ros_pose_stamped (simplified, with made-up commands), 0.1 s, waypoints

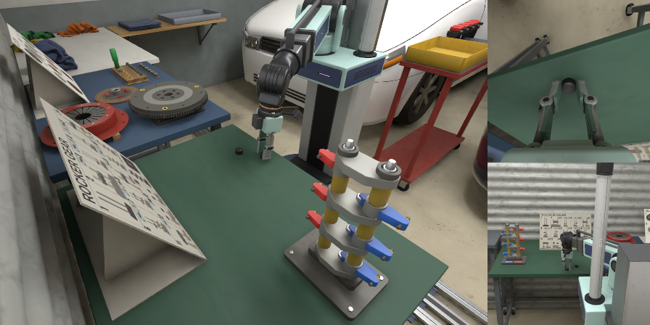R 555 246 780, 10 -3 -99, 28 96 0, 26. Camera 1031 759 1264, -49 -63 -60, -78 62 -2
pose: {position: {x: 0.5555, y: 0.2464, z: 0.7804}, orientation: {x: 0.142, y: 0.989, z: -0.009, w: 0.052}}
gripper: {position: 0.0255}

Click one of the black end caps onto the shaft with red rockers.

pose: {position: {x: 0.5554, y: 0.2463, z: 0.7812}, orientation: {x: 0.142, y: 0.988, z: -0.004, w: 0.054}}
gripper: {position: 0.0000}
